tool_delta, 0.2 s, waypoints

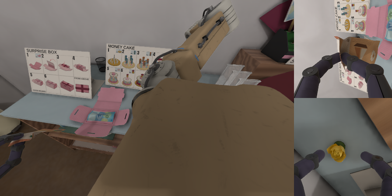R 288 419 659, 5 98 19, -71 16 -69, 61, tips 0 -39 146, 0 38 147. L -337 263 96, 15 9 98, -1 100 -9, 0, tips 0 3 146, 0 -8 147. Base. Head -80 46. Camera 1345, 0 73 69, 100 0 0

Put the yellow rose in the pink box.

R480484496506500518501t500500500i500500500 L500500500t500473483i500539472 E500500
